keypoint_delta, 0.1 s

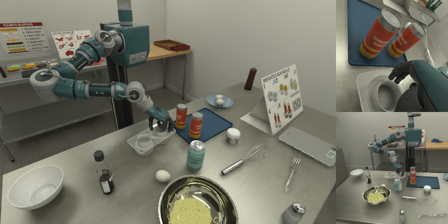R -21 504 626, 0 100 0, 100 0 -1, 66, tips 15 6 124, 24 87 125, 6 87 125, -10 40 63, -22 39 57. Base. Camera 568, 2 55 84, 100 -3 0

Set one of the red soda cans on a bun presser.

R501489500496500500505500500t500500500i500500500m500500500r500500501l500500501 B500500500
